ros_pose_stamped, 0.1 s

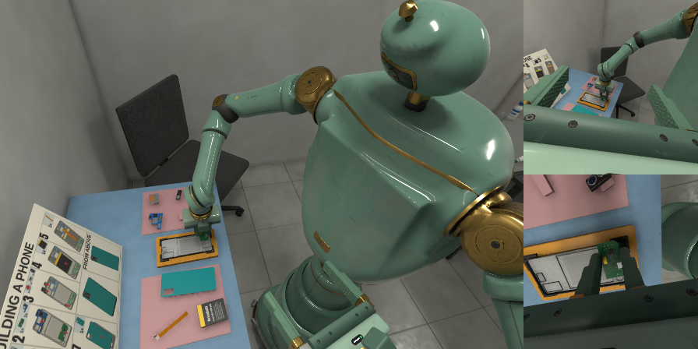R 355 -304 47, -3 -10 -99, -97 24 1, 27. L 346 128 455, 3 -99 -10, -99 -2 -10, 110. Base. Camera 542 258 898, -41 -58 -70, -86 50 9
right_pose: {position: {x: 0.3548, y: -0.3040, z: 0.0471}, orientation: {x: 0.614, y: -0.787, z: 0.031, w: 0.046}}
right_gripper: {position: 0.0269}
left_pose: {position: {x: 0.3459, y: 0.1285, z: 0.4550}, orientation: {x: 0.505, y: -0.542, z: 0.505, w: 0.444}}
left_gripper: {position: 0.1100}
base: {forward: 0.0000, left: 0.0000, turn_left: 0.000}

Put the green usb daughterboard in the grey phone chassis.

right_pose: {position: {x: 0.3530, y: -0.2911, z: 0.0367}, orientation: {x: 0.604, y: -0.795, z: 0.026, w: 0.055}}
right_gripper: {position: 0.0232}
left_pose: {position: {x: 0.3458, y: 0.1284, z: 0.4553}, orientation: {x: 0.504, y: -0.542, z: 0.505, w: 0.444}}
